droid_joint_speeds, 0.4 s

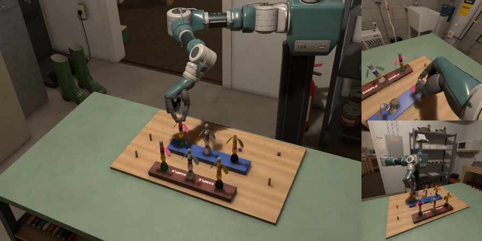R joints 106 85 -102 111 -130 78 -66, 532 -460 160, 44 11 -89, 25 -97 0, 1, tips 15 34 124, 16 55 125, 7 44 72, -10 40 63, -21 39 57. Torso joints 622. Base. Camera 1659 -247 1054, -77 -14 -62, -13 99 -6

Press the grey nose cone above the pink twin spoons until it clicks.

[0.01, 0.00, 0.02, 0.01, 0.01, 0.03, -0.01, 1.00, 0.000, 0.004, -0.001, 0.003, -0.005, 0.000, 0.000, 0.000, -0.010, 0.000, -0.001, -0.010, -0.001, 0.003, -0.005, 0.000, 0.000, 0.000, 0.000]
